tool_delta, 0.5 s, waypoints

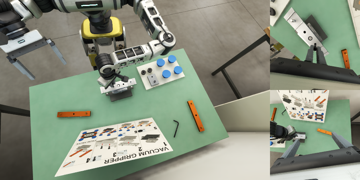R -307 414 222, 31 82 -48, -85 0 -53, 110. L -102 627 250, 1 100 0, -57 0 -82, 12. Base. Camera 762, 3 94 33, 100 -4 0

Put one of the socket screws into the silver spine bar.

R500500500 L502500510500499500488 B500500500
